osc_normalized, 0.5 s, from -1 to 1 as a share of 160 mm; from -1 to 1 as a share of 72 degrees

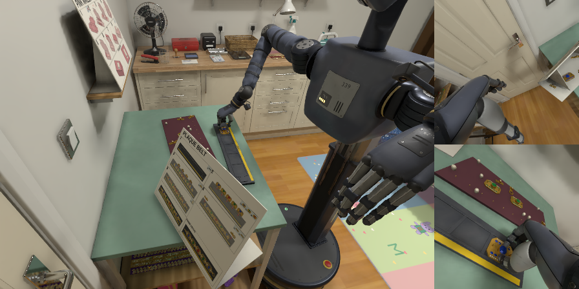R 300 -445 33, 0 0 -100, 98 -18 0, 8, tips 15 31 124, 15 63 125, 7 45 63, -10 43 56, -22 42 51. L 401 345 426, 0 0 -100, -100 0 0, 96, tips 15 12 123, 21 -106 124, 4 -106 125, -13 -107 122, -28 -104 102. Base. Camera 729 474 718, -31 -72 -62, -93 37 3

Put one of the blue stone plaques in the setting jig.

[0.006, 0.002, -0.016, 0.000, 0.000, 0.000, 1.00, -0.001, -0.049, 0.018, -0.009, 0.054, 0.017, 0.000, 0.000, 0.000, 0.001, -0.008, 0.005, -0.002, 0.000, 0.007, 0.000, 0.000, 0.000, 0.000, 0.000, 0.000, -1.00, 0.000, 0.000, 0.000, 0.000, 0.000, 0.000, 0.000, 0.000, 0.000, 0.000, 0.000, 0.000, 0.000, 0.000, 0.000, 0.000, 0.000, 0.000]
